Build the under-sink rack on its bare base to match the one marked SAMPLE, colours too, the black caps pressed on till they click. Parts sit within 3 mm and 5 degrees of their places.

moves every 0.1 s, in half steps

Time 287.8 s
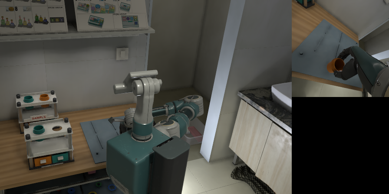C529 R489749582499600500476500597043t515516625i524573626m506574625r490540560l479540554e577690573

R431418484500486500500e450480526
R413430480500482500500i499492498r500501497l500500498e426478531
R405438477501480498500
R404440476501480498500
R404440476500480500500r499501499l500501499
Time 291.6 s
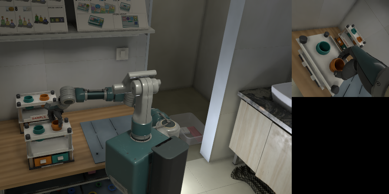C529 R403725566504600501425502566042t515516625i524573625m505573625r490543556l478542551e500681574

R502524496
hold
R499504497
hold
hold
R500498496
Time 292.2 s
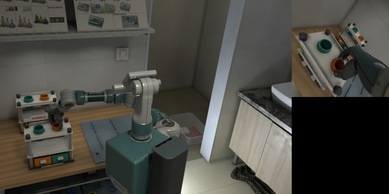C529 R404729566503600501425502566042t515516625i524573625m505573625r490543556l478542551e500683574

R500496496
R500498496
R500500496
R500502496t500516497i500493499
hold
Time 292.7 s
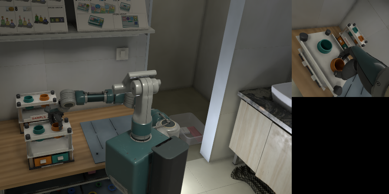C529 R403729566503600501425502566042t515516625i524573625m505573625r490543556l478542551e500683574

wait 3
R502502496
hold
hold
Rt500512499i499494499m500494499
Rt500504500i500498500m500498500
Rt500499500i500501500m500501500
